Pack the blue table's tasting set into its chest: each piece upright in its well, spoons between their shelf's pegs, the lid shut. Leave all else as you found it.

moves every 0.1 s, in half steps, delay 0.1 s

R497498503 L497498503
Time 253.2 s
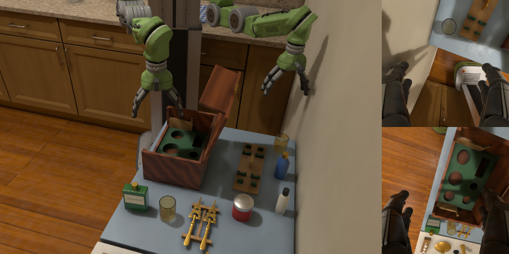C537 R480645464500600500600500506126t518426647i518574647m482574647r482426647e459597537 L592645502500600500400500494126t518574647i518426647m482426647r482574647e558604568

L496494504501500499500
L492486503503502497500
L485490505505504491500
L476504508510506487500
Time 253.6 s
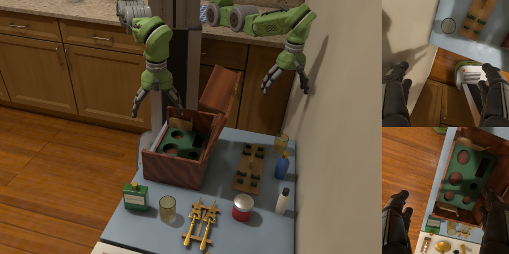C537 R480645464500600500600500506126t518426647i518574647m482574647r482426647e459597537 L591643502502600501400502495126t518574647i518426647m482426647r482574647e558603568

L468526511514508480500
L459542511518510475500
L452556515519510474500
L445564520518512473500
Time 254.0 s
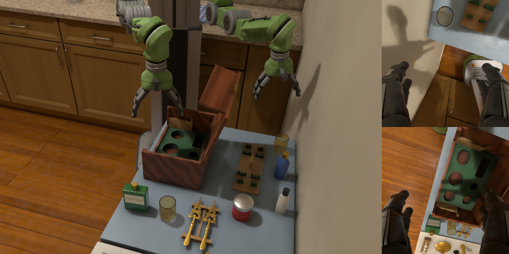C537 R480645464500600500600500506126t518426647i518574647m482574647r482426647e459597537 L584650504517598512402517502126t518574647i518426647m482426647r482574647e552607568

L436566530514516477500
L426560543509520481500
L421550554505520491500
L418540560503520500500
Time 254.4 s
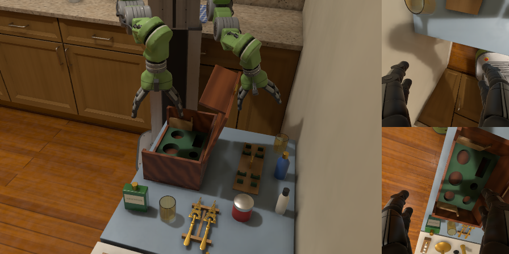C537 R480645464500600500600500506126t518426647i518574647m482574647r482426647e459597537 L570664511535592517407532517126t518574647i518426647m482426647r482574647e542617575

Re500498497 L417528564499520507500e482524574
Re500496497 L417522567498520514500e489524578
L418518571498522517500
L420512573498520520500
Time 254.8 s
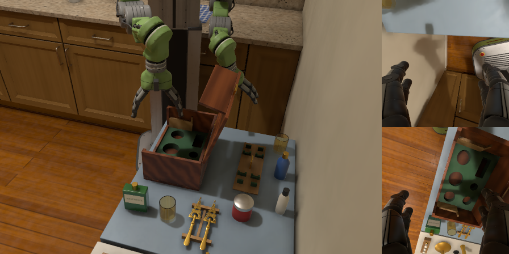C537 R480645464500600500600500506126t518426647i518574647m482574647r482426647e459597537 L552670525532594510409528531126t518574647i518426647m482426647r482574647e538623592

L420510576498520523500
L423512576499520524500
L430512580499520524500
L439512582501520523500
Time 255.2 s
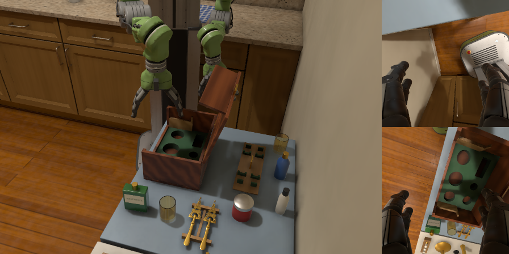C537 R480645464500600500600500506126t518426647i518574647m482574647r482426647e459597537 L534673540519598503412515545126t518574647i518426647m482426647r482574647e540622610

L457514578502518521500
L478514573501514520500
L493514565499510516500
L501512557500508511500
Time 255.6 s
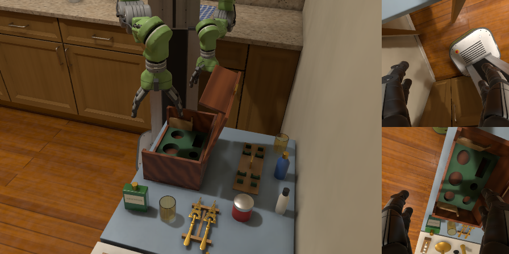C537 R480645464500600500600500506126t518426647i518574647m482574647r482426647e459597537 L527675557506600500417505556126t518574647i518426647m482426647r482574647e546626627

L504508542500506508500
L502506527500504506500
L500504514
L502502507
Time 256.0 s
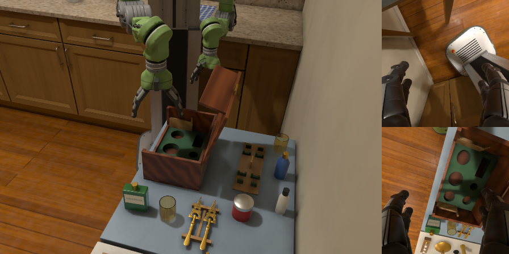C537 R480645464500600500600500506126t518426647i518574647m482574647r482426647e459597537 L527677564500600499419501559126t518574647i518426647m482426647r482574647e548629637

L500500503
hold
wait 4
L499498504
hold
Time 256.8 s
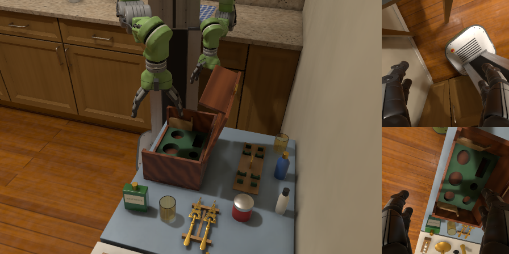C537 R480645464500600500600500506126t518426647i518574647m482574647r482426647e459597537 L527677565500600500419500559126t518574647i518426647m482426647r482574647e548629637

hold
hold
B503503498
B511511492
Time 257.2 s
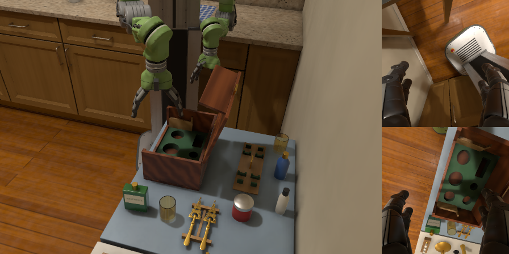C537 R480645464500600500600500506126t518426647i518574647m482574647r482426647e459597537 L527677565500600500419501559126t518574647i518426647m482426647r482574647e549629638

B522522484
B532531478
B539537474
B541540471
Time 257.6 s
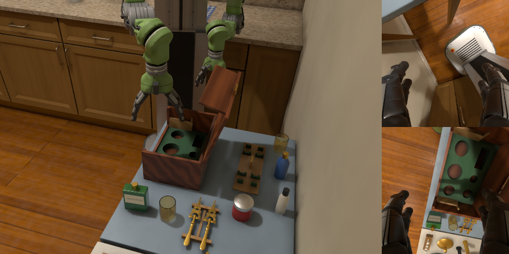C537 R482644455500600500600500501126t518426647i518574647m482574647r482426647e464597530 L534677554501600499423501563126t518574647i518426647m482426647r482574647e558629627

B540540471
B536535475
B529527480
B519518487
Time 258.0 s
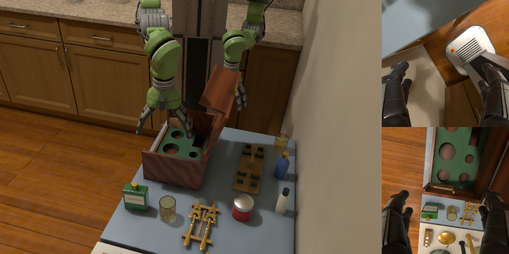C537 R487645439500600500600500493126t518426647i518574647m482574647r482426647e474597516 L547678533500600500428500569126t518574647i518426647m482426647r482574647e576629605

B508508494
hold
hold
hold
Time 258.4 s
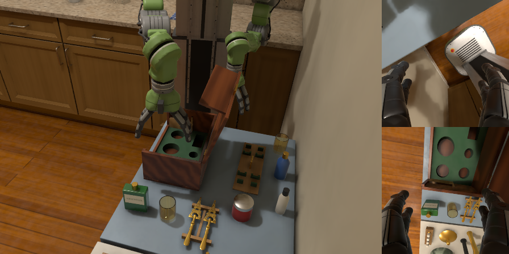C537 R486645437500600500600500491126t518426647i518574647m482574647r482426647e476597512 L548677530500600500429500571126t518574647i518426647m482426647r482574647e581629598

hold
hold
hold
hold
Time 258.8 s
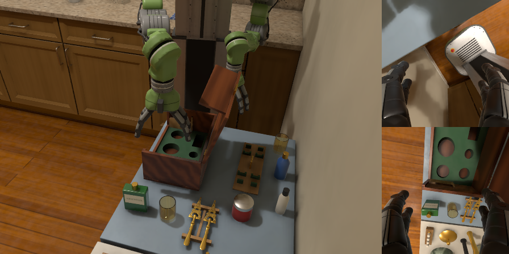C537 R486645436500600500600500491126t518426647i518574647m482574647r482426647e476597512 L548677529500600500429500570126t518574647i518426647m482426647r482574647e580629598

hold
hold
R483498503500504500500 L504492498500504497500t500497500i500503500m500503500r500497500
R468498502500508500500 L513488493500508494500t500492500i500509500m500509500r500491500
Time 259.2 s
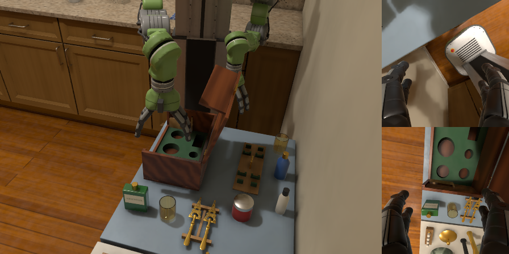C537 R486644437500600500600500491126t518426647i518574647m482574647r482426647e476597512 L548677530501600500429501571126t518574647i518426647m482426647r482574647e580629598

R449496504500514500500e489500500 L520486491500514492500t500488500i500512500m500512500r500488500e490512488
R429496508500518500500 L527486489498518487500t500489500i500511500m500511500r500489500
R411496509500522500500 L534486485500522483500t500492500i500511500m500511500r500489500
R398494508500526500500 L539484482499526480500t500494500i500511500m500511500r500489500
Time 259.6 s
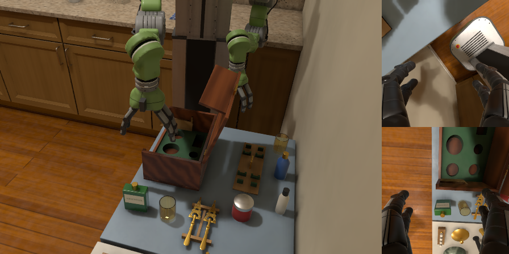C537 R473644437500600500598500480126t518426647i518574647m482574647r482426647e471597513 L554674527508600499438506578106t518561647i518439647m482439647r482561647e578631597

R391492510500528500500 L543486480498530479500t500495500i500511500m500511500r500489500
R389492510500530500500 L545488479495530479500t500495500i500511500m500511500r500489500
R390494509500530500500 L546486472495530479500t500493500i500511500m500511500r500489500
R390494509500528500500 L544482462498532482500t500492500i500511500m500511500r500489500
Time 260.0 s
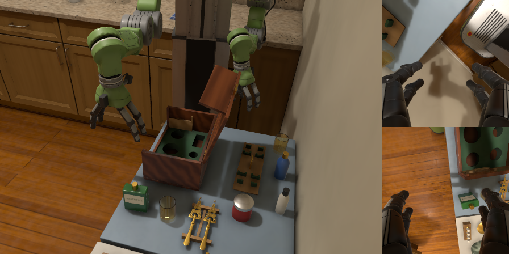C537 R450643439501600500591499459126t518426647i518574647m482574647r482426647e461598513 L564671522522597494458515590086t518554647i518452647m482452647r482548647e576633595

R390494509500528503500e449484499 L541478448502532483500t500491500i500505500m500505500r500495500
R393494508500528503500 L538474434504532484500t500491500i500505500m500505500r500495500
R404494508500526500500 L535472420508532486500t500491500i500502500m500502500r500498500
R415496508500524500500 L530468410512530487500t500500499i500507499m500507499r500493499
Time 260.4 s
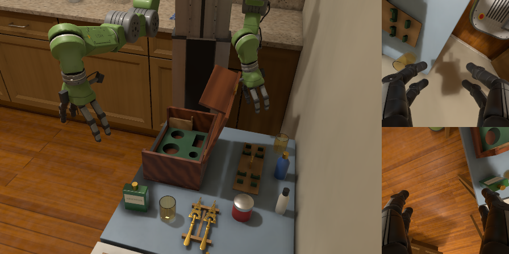C537 R426642440501600500581500441126t518426647i518574647m482574647r482426647e449595512 L573667509531594490483516597068t518544647i518460647m482460647r482540647e571638587

R429494508499518501500 L524466405515528487500t500490498i500521496m500521496r500479496
R445494506499514501500 L519464402517526488500t500498500i500503500m500503500r500497500
R466496504499510501500 L513464402517522488500i500495501m500495501r500505501
R483496503 L510466402517520488500
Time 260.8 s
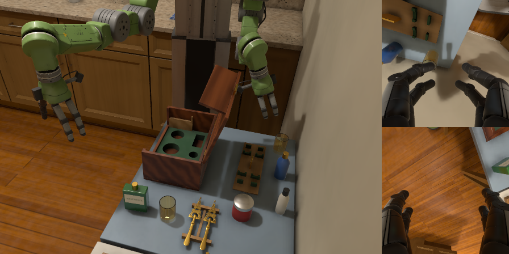C537 R412641440501600500572499431126t518426647i518574647m482574647r482426647e441593511 L578659488538592495504503600050t518537646i518471646m482471646r482529646e565634564

R492496503500502503500 L510466399518520490500
R497498503 L509468401518522492500
R500500503500500500500 L512472409518524495500
L514478422517524497500
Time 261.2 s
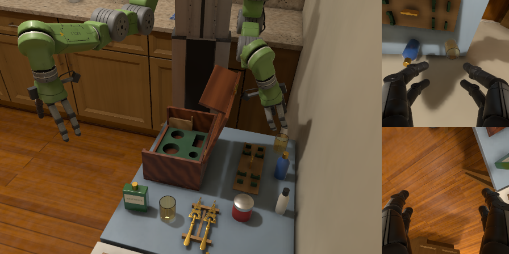C537 R410641440500600500571500429126t518426647i518574647m482574647r482426647e439593511 L581653467544590504519486597061t518539647i518462647m482462647r482538647e562623540

L516486449513520504500
L516496477512518511500
L519512509510514518500
L519522535508512524500
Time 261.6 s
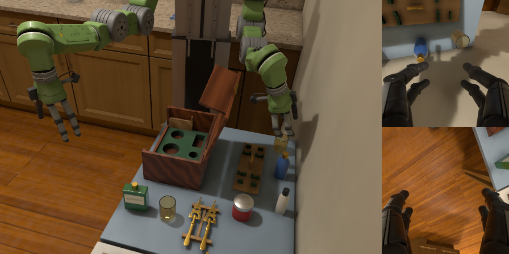C537 R409641440500600500571500430126t518426647i518574647m482574647r482426647e439593511 L585651457541591508534477591061t518539647i518462647m482462647r482538647e563618526

L521534556508510530500
L522540565508508532500
L520548563508506530500
L518550553509504525500
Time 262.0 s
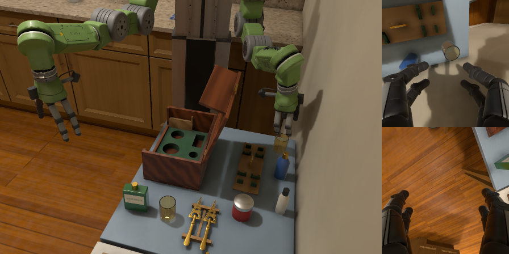C537 R410641440500600500571500430126t518426647i518574647m482574647r482426647e439593511 L589659469521597511545481587061t518539647i518462647m482462647r482538647e568620535

L514550538508502518500
L508544524503502511500
L503530514503500506500
L502518507501500501500
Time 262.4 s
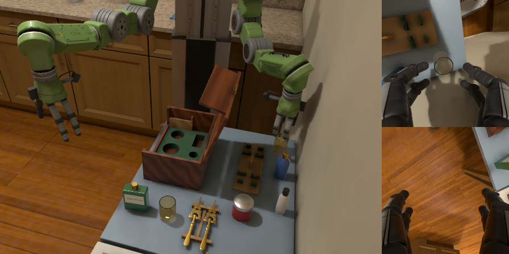C537 R410641440500600500571500430126t518426647i518574647m482574647r482426647e439593511 L590670477509599514549483585061t518539647i518462647m482462647r482538647e571625541

L500508503
L501504501500500500500
L501500501
hold
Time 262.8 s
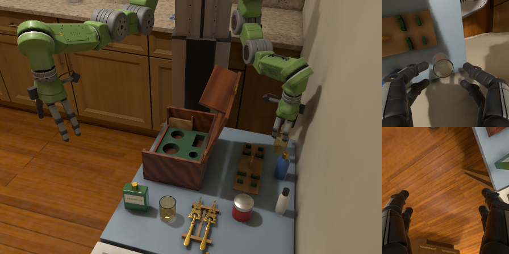C537 R410641440500600500571500430126t518426647i518574647m482574647r482426647e439593511 L590672477509598515549483585061t518539647i518462647m482462647r482538647e571626542

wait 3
R502496504
R503496506 L503498503
hold
hold
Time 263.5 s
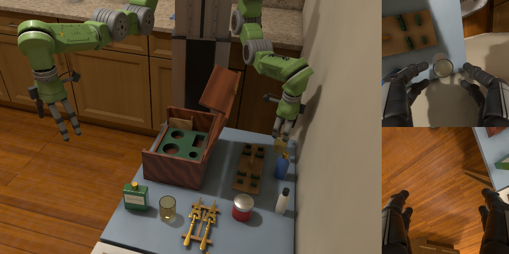C537 R410641441500600500571500430126t518426647i518574647m482574647r482426647e439593511 L591671477509598515549483585061t518539647i518462647m482462647r482538647e571626542

hold
L499514501t500495500i500505500m500505500r500495500
L499528501e500512500
L500536500t500495500i500505500m500505500r500495500e499510501
L501538501t500496499i500505499m500505499r500495499e500510503
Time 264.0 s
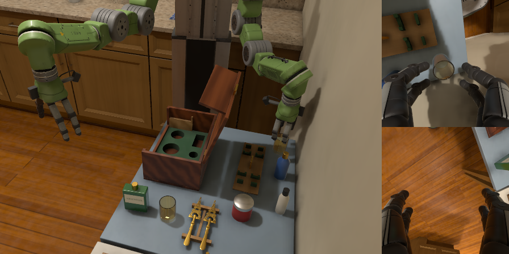C537 R410641441500600500571500430126t518426647i518574647m482574647r482426647e439593511 L590675477509598515549483585055t518535647i518465647m482465647r482535647e571628542

L500532503t500489498i500515497m500515497r500485497
L500520503t500497499i500505499m500505499r500495499
L500508503t500501501i500498501m500498501r500502501
Lt500505501i500492501m500492501r500507501
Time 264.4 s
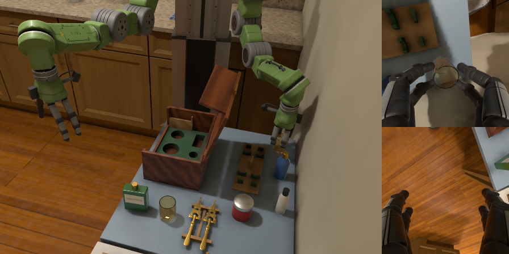C537 R410641441500600500571500430126t518426647i518574647m482574647r482426647e439593511 L590681477509598515549482585036t518527645i518475645m482475645r482526645e571630543

Li500494501m500494501r500506501
Lm500498500r500502500
L501500501t500497500i500503500m500503500r500497500
Lt500495500i500505500m500505500r500495500
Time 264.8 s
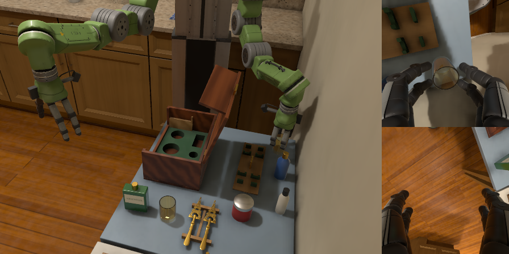C537 R410641441500600500571500430126t518426647i518574647m482574647r482426647e439593511 L590682477509598515549483585048t518532646i518468647m482468647r482532647e571630543

L501500501r500495500
Lt500495500i500505500m500505500r500495500
Lt500495500i500505500m500505500r500495500
Lt500495500i500505500m500505500r500495500
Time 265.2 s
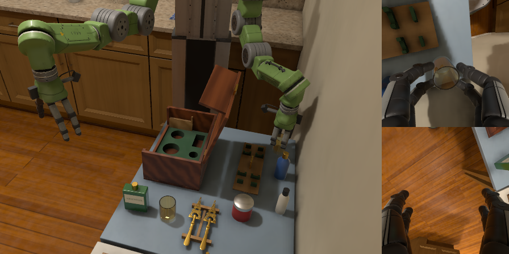C537 R410641441500600500571500430126t518426647i518574647m482574647r482426647e439593511 L591682477509598515549483585037t518526646i518473647m482473647r482526647e571630543

Lt500498500i500505500m500505500r500495500
Lt500497499i500504499m500504499r500496499
L500498503t500491497i500513496m500513496r500487496
L500484500t500485494i500521492m500520492r500479492
L500466497t500489496i500517494m500516494r500484494
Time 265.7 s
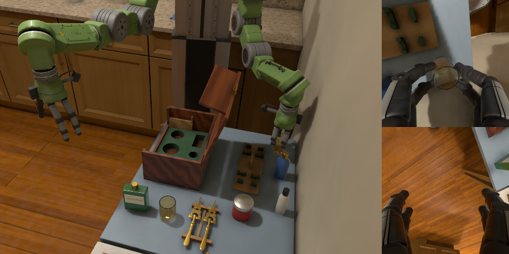C537 R410641441500600500571500430126t518426647i518574647m482574647r482426647e439593511 L591682477509598515549483585031t519523646i518476647m482477646r482523646e571630543

L497448492500504500500t500490497m500515495r500485495
L492434482499506499500t499490497i500517494m500515495r500485495
L485422464498508496500t499488496i500519493m500518494r500483494
L479418447498512496500t499487495i500521492m500520493r500480493
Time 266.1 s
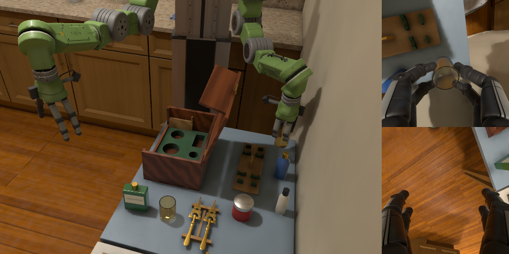C537 R410641441500600500571500430126t518426647i518574647m482574647r482426647e439593511 L589670473510599514552483584029t519522646i518477646m482478646r482522646e571624540

L476422433498516496500t499486495i500522492m500521492r500479492
L473428424496518496500
L468434420494518494500
L467440416494518494500
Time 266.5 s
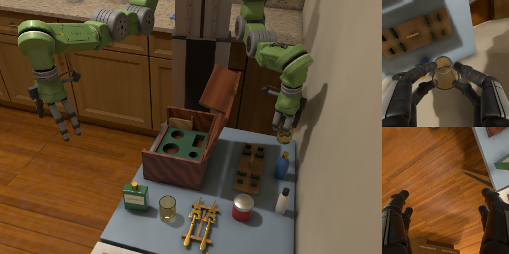C537 R410641441500600500571500430126t518426647i518574647m482574647r482426647e439593511 L584654458515598511561482577028t519522646i518477646m482478645r482522646e569612528

L467444413494520494500
L464448413493522496500
L458450413491522495500
L454452415490522496500
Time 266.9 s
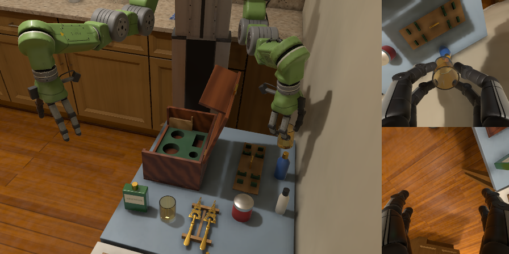C537 R410641441500600500571500430126t518426647i518574647m482574647r482426647e440593511 L577642438520598506571481568028t519522646i518477646m482478645r482522646e566603511

L446450421491524497500
L437450429490524499500
L429450438489524500500
L421452447489524500500
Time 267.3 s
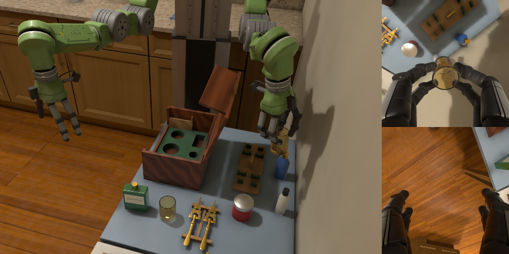C537 R410641440500600500571500430126t518426647i518574647m482574647r482426647e440593511 L564632421522597497581483556028t519522646i518477646m482478645r482522646e559593498

L413452458490522502500
L406456469490522505500
L402458479490520505500
L401462488492520506500
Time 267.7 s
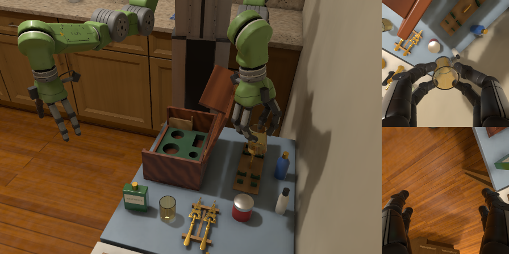C537 R410641441500600500571500430126t518426647i518574647m482574647r482426647e440593511 L545622411520597488589487543028t519522646i518477646m482478645r482522646e550583492

L398464500493518507500
Re498500496 L398466508495518509500e455458507
L399470517495518509500
L400474524496518507500
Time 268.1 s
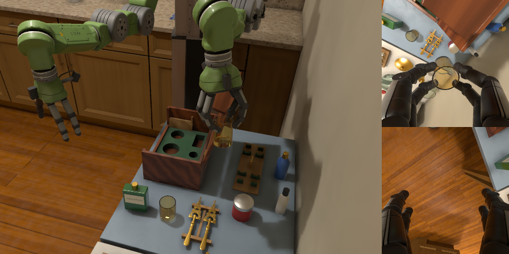C537 R410641441500600500571500430126t518426647i518574647m482574647r482426647e440593511 L522614410514597482595493531028t519522646i518477646m482478645r482522646e540575492

L403482535497518509500
L406488546497520509500
L421504560500522508500
L438516574502522507500
